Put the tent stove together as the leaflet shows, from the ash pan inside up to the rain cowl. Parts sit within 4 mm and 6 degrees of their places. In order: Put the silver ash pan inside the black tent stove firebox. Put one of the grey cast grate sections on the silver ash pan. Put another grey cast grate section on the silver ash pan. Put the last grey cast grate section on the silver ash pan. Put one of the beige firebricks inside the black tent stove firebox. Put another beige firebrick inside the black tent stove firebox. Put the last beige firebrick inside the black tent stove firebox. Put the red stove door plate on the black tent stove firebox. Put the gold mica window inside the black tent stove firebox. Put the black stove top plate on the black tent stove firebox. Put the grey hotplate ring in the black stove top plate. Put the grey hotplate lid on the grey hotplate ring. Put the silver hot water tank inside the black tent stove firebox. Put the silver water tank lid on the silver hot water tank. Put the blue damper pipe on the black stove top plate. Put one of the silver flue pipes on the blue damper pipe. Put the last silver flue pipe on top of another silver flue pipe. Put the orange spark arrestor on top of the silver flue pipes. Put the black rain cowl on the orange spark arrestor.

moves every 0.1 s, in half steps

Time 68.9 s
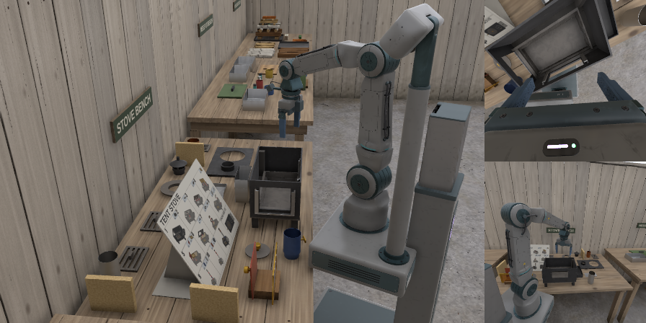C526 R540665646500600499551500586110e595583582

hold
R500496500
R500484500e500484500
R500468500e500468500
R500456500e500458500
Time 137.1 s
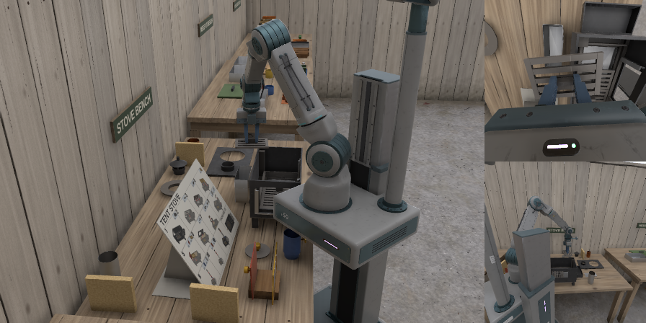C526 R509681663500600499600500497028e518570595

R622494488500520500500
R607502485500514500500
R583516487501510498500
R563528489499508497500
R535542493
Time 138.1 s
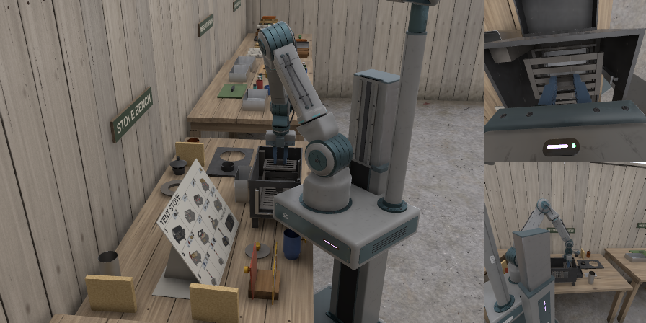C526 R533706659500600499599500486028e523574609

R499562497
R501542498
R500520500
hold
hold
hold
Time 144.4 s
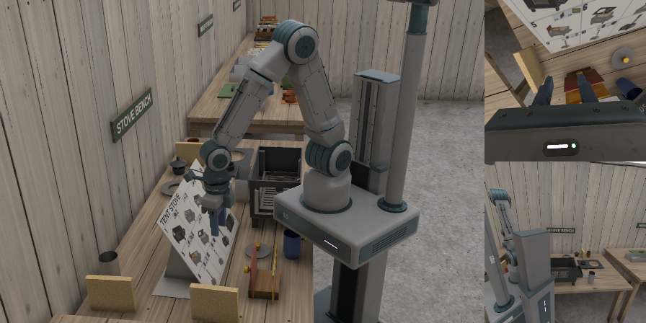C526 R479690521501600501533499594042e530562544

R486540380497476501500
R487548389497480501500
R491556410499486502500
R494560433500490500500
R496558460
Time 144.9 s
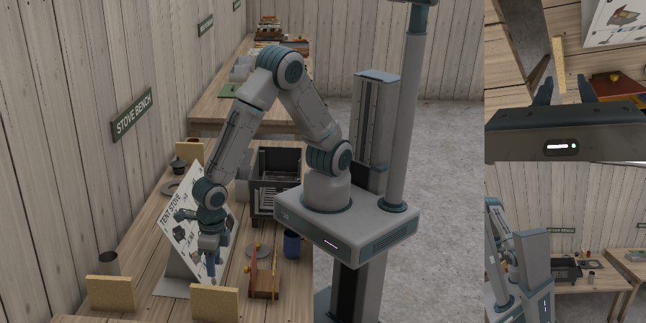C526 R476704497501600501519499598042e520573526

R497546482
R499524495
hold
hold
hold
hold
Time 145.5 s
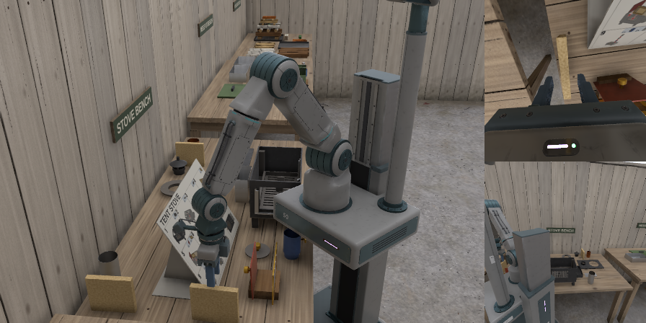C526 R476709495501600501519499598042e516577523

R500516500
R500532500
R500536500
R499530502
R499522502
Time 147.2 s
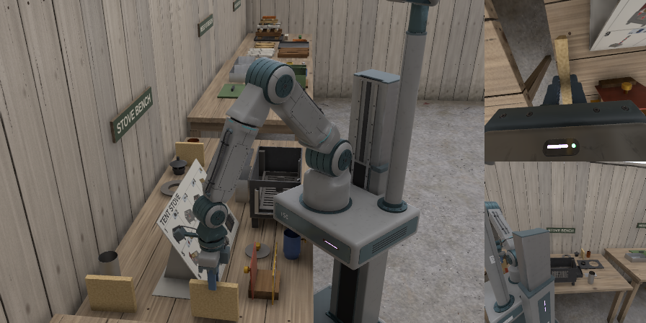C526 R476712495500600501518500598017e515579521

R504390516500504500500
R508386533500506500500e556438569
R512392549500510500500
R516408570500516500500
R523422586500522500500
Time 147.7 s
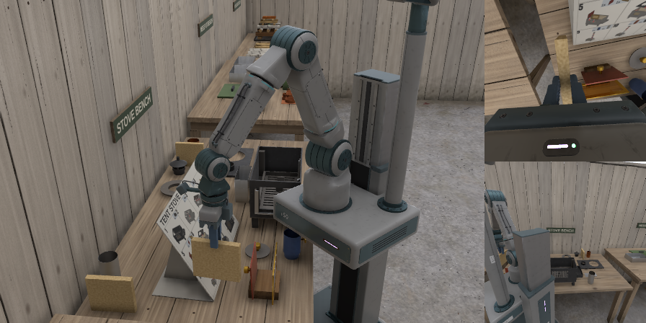C526 R479684506500600500526500597017e531563539

R526442600501528498500
R527456610501534498500
R528466615500538500500
R530470616500542500500
R530472616500544500500
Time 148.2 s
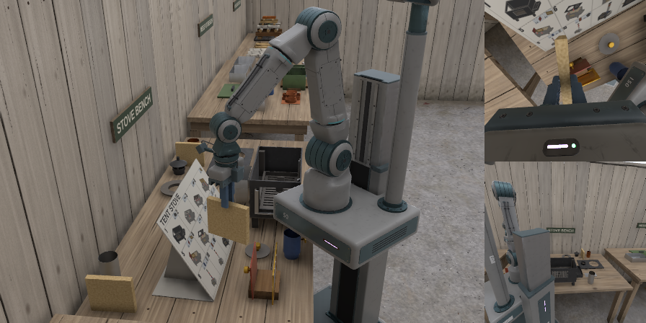C526 R487672535500600500555500583017e548556559

R529474614500544500500
R529474614501546498500
R528474613501546498500
R528474613502546501500
R528474613502546501500
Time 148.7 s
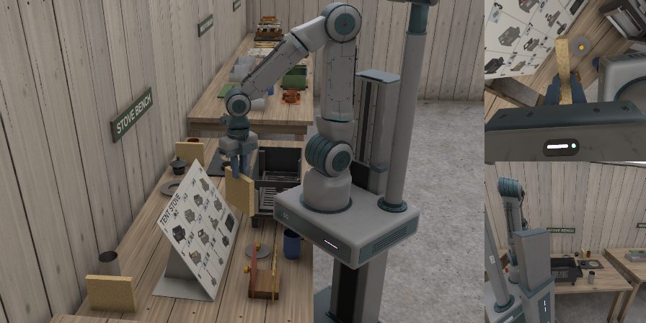C526 R495666565500600499584500554017e565555572

R528474615500546500500
R527474617501546498500
R527476617501544498500
R529480618503542499500
R528482620502540501500
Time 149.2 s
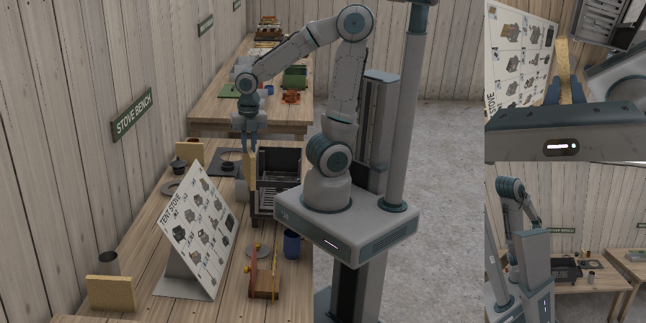C526 R503659595501600499599500515017e575556575

R529486618502536501500
R525492609501530498500
R521500597501524498500
R516516578503518499500
R514530558502512501500
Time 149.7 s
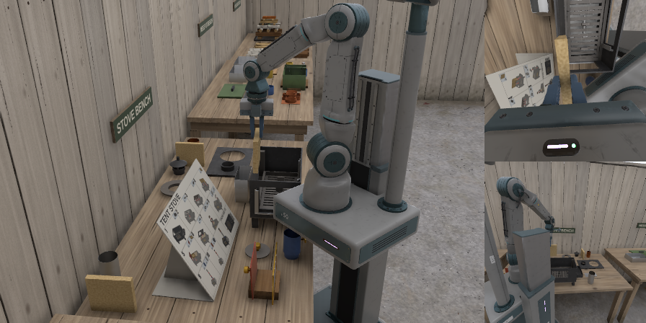C526 R510659621500600499599500489017e567555573

R506542532
R500554512
R499566502
R500574500
R499578502
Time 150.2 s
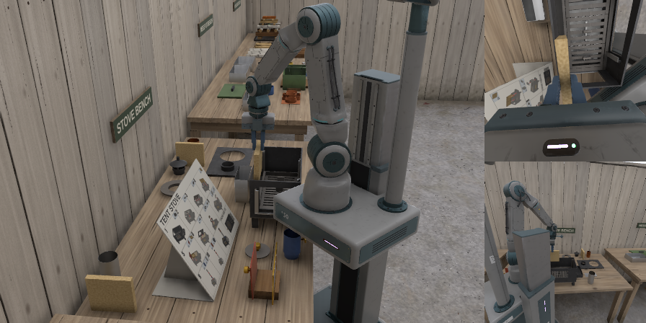C526 R511675625500600499599500487017e546556572

R499578502
R502562501
R503542499
R501520498
hold
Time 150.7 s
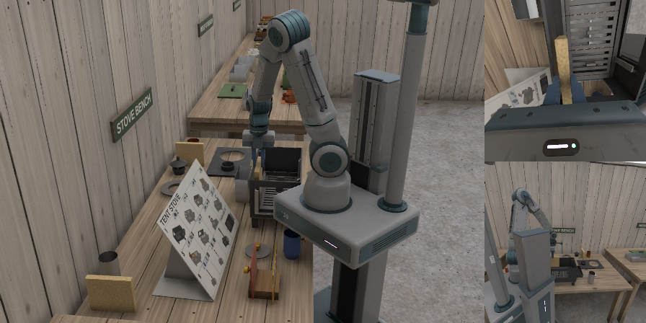C526 R511690625500600499599500487017e529561576

hold
hold
hold
hold
R497500498500502500500
R493502496502502501500
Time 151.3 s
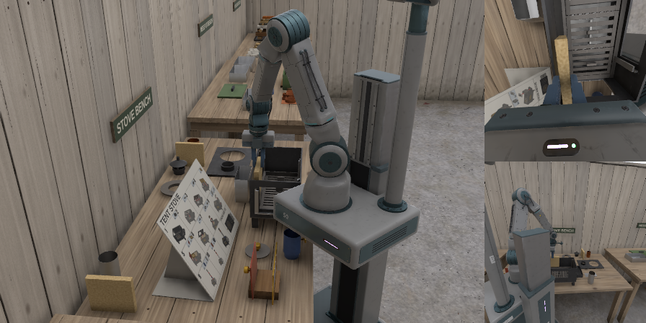C526 R510690625500600499599500486017e529561575

R491504495
R491504495502500501500
R493506496
R495508497
R498508499
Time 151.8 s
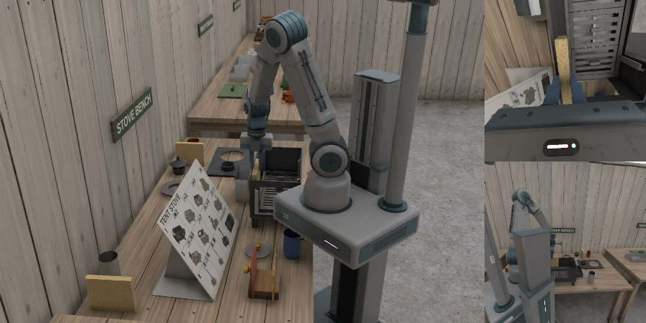C526 R509691624499600500599501486017e527561575

R497508501
R498510499500502500500
R498508499
R499504502500500500500
R499500502500500500500
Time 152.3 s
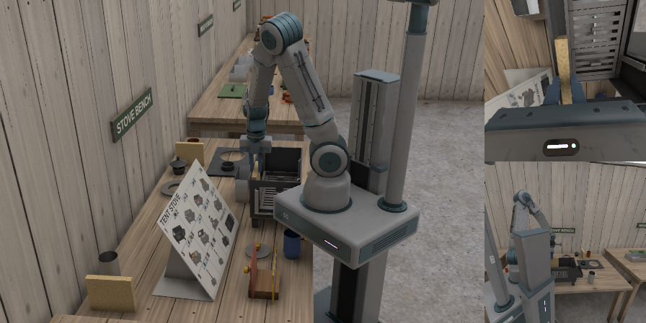C526 R508694624500600500599500486017e524563576

R500500500
hold
R500502500500500500511
hold
hold
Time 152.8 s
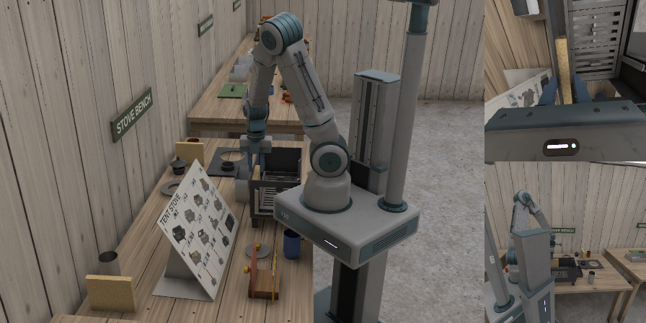C526 R509694624501600500599499486028e524563576

hold
R500500500
R500498500
R498492499
R498472499
R494454494500498500500
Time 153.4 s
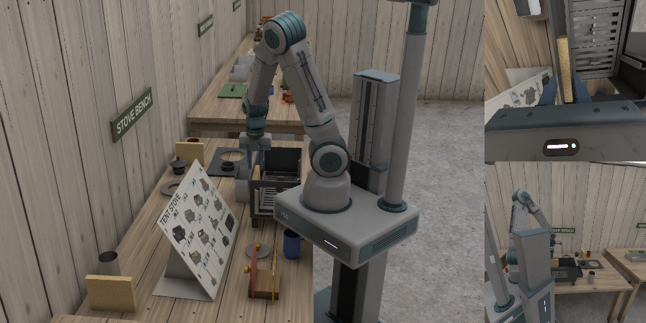C526 R508690624501600500599499486028e526562575

R481446477500494500500
R461448456500490500514
R442456434500484500500
R429464420500478500500
R421472410500472500500
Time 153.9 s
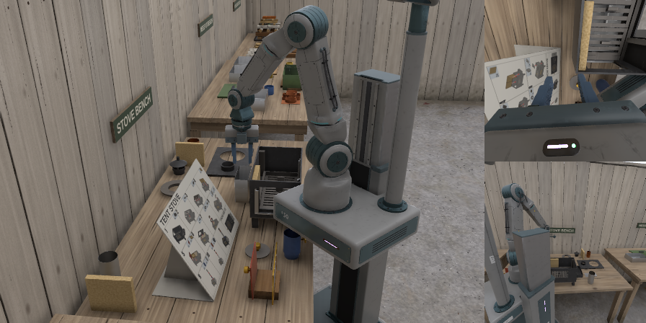C526 R494678609501600500600499500042e540557567

R418478408500468500500
R418484408500464500500
R418486408498462499500
R418490408497460501500
R419492409499460502500
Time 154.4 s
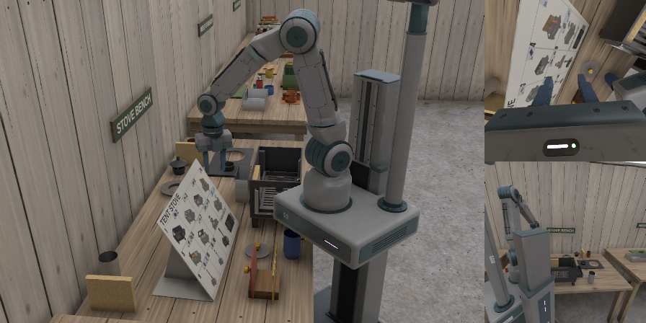C526 R472674584501600501594499535042e535558560

R421494410499458502500
R421494410498458499500
R419496409500456500500
R419498409499456502500
R421500410497458501500
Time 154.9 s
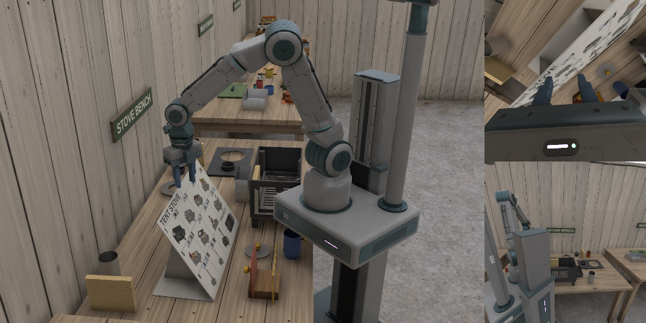C526 R450672560501600501573499569042e523564550

R420502412500458500500
R420506412500458500500e446540458
R421510410499458502500e443544459
R419516409497460501500
R418520411499462502500
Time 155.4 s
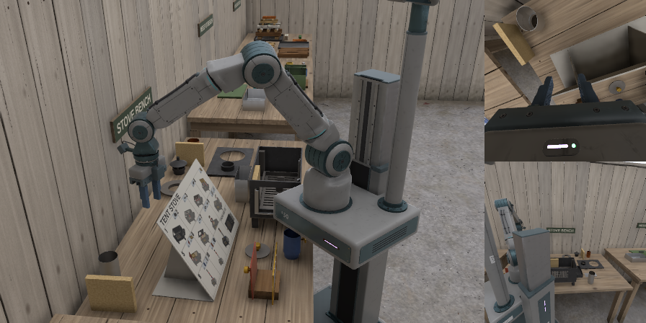C526 R428675537501600500542499591042e508575539

R420528412499466502500
R423536411500468500500
R428544421500472500500
R437552431499478502500
R446560442499484502500
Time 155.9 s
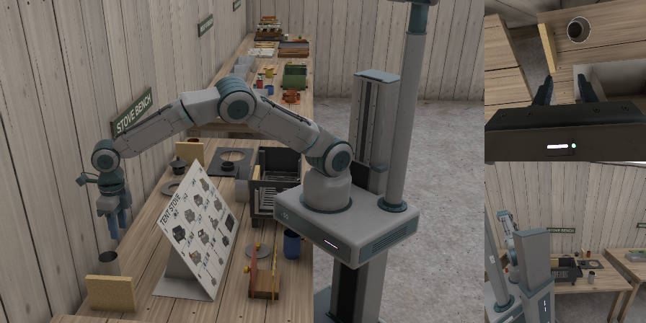C526 R409686515501600500517499599042e491595531

R455570451499488502500
R463580464499492502500
R474584473499494502500
R486572484
R494554494
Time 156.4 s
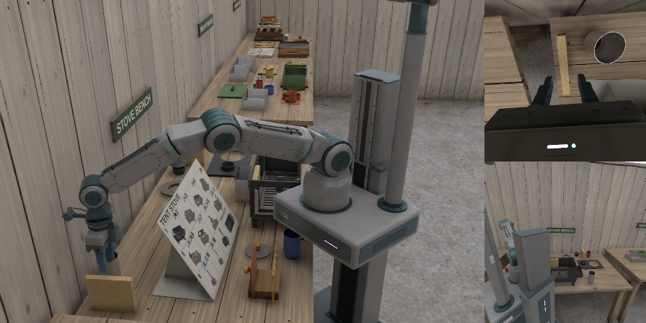C526 R402706507501600500510500599042e481614527

R498528499
R500510500500500500500
hold
hold
R498522499
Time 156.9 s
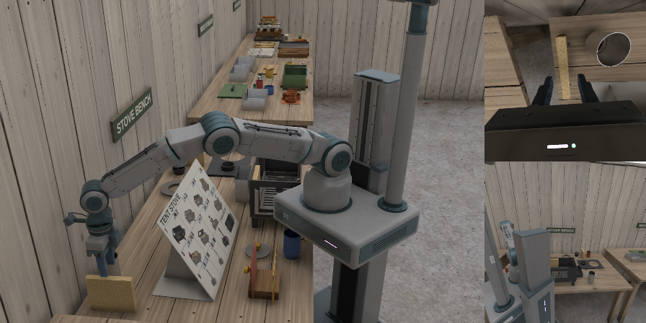C526 R402709507500600500510500599042e480617526

R498542499
R498544499
R498530499500500500485
R500514500
hold
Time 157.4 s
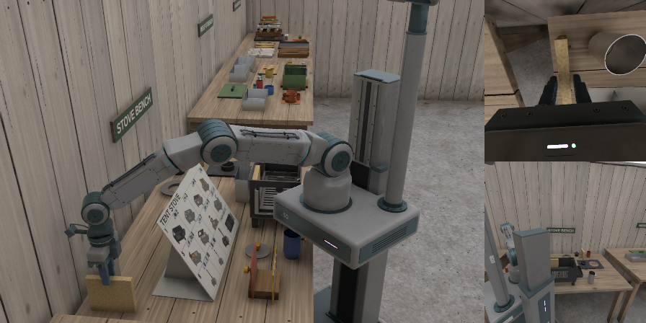C526 R401717507501600501511499599027e479622526

hold
R500500500500500500473
hold
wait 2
R500496500
R500474500
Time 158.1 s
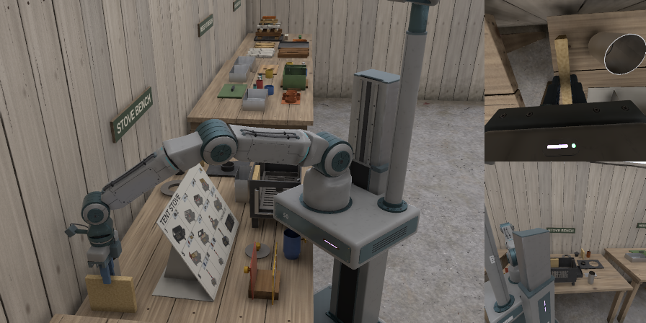C526 R401717507501600501511499599017e479622526

R500444500
R501414505
R503398511
R502392520500502500500
R503396530500504500500
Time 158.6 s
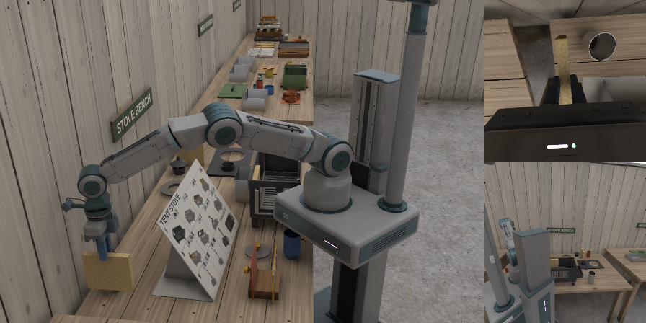C526 R402696509501600500511500599017e483610528

R505398543500506500500
R507400554500508500500
R509406566500508500500
R513416576500510500500
R515422587500514500500
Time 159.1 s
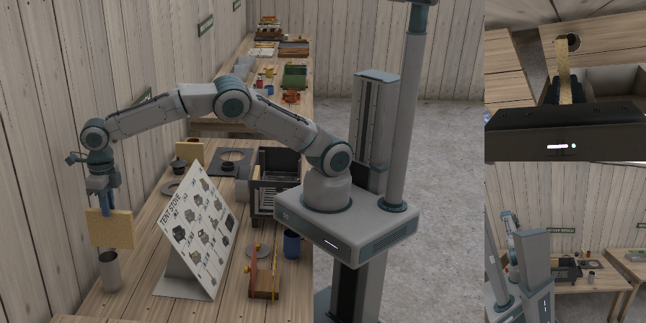C526 R404670525500600500518500598017e489594537

R521426597500518500500
R525434606500522500500
R529444611500524500500e532456536
R534452617500526500500
R539460617501530498500
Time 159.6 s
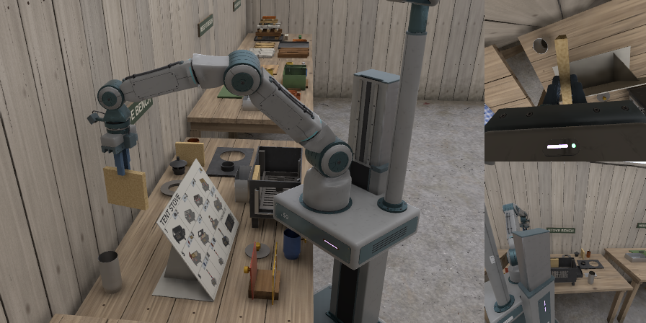C526 R411654553500600499538500593017e498581548

R545466619501532498500
R547474615500532500500
R553478614500534500500
R557482614500536500500
R562488610501538498500
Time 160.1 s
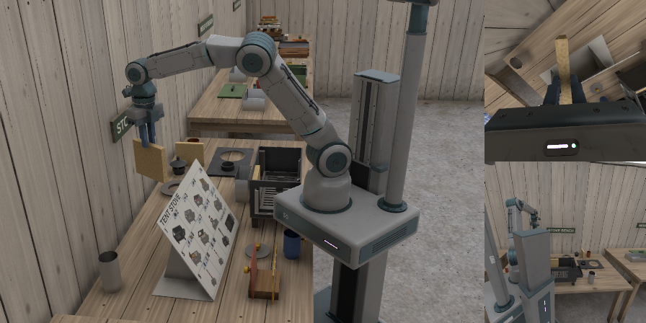C526 R425647584500600499565500576017e507572558

R567492606501538498500
R572494605502538501500
R576496602500538500500
R581498598500536500500
R582500596501536498500
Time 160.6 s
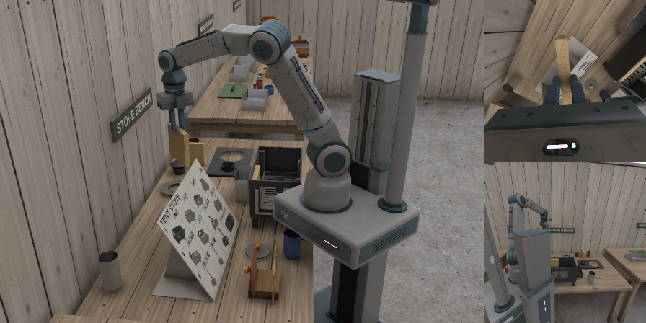C526 R445647612500600499587500549017e517566566

R587500592501536498500
R592502588500536500500
R595504586500534500500
R600504582500532500500
R602508578500532500500
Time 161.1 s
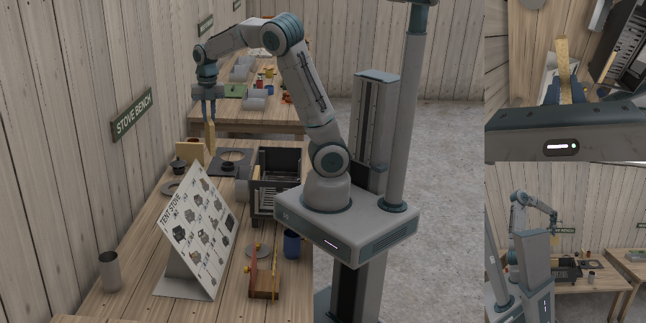C526 R470648635500600499598500518017e525562572

R606510576500530500500
R608514573501526498500
R610518569501524498500
R610524562500522500500
R604530556500518500500
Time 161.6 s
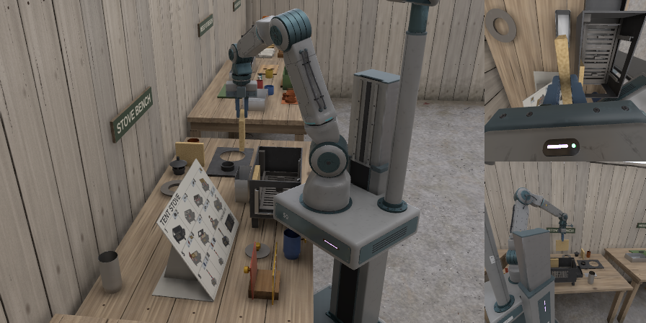C526 R500653653500600499600500494017e531561579

R586538543501514498500
R561542530501508498500
R533542515500504500500
R513534506
R504520500
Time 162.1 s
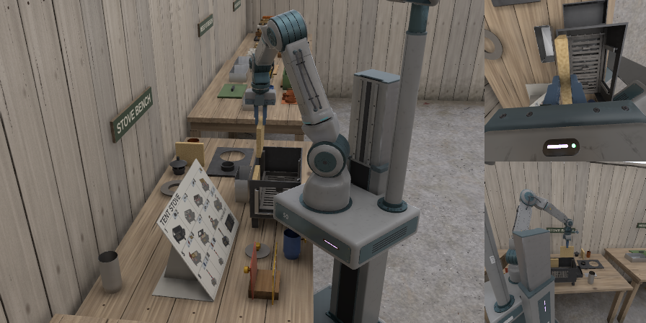C526 R514663660500600499599500486017e529563585

hold
hold
hold
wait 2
R498502499
R497508498501500498500
